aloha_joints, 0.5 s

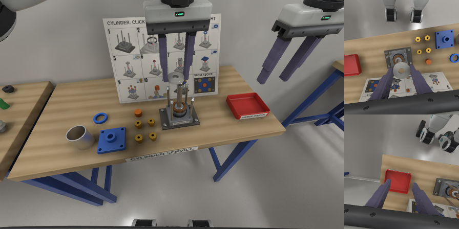R joints 120 48 -105 88 -70 99 -152, 487 -287 184, 0 0 -100, -19 98 0, 63. L joints 110 6 -88 68 -73 100 -104, 485 -7 190, 0 0 -100, -19 98 0, 48. Torso joints 279. Base. Head 0 50. Camera 147 0 423, 64 1 -77, 1 -100 0
[1.913, 0.096, -1.540, 1.191, -1.272, 1.753, -1.824, 0.37, 2.100, 0.832, -1.837, 1.532, -1.224, 1.719, -2.657, 0.49, 0.279, 0.000, 0.000, 0.000, 0.008, 0.878]

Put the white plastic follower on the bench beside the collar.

[1.883, 0.447, -1.566, 1.512, -1.291, 1.727, -1.862, 0.30, 2.100, 0.833, -1.837, 1.533, -1.225, 1.718, -2.657, 0.49, 0.280, 0.000, 0.000, 0.000, 0.008, 0.878]
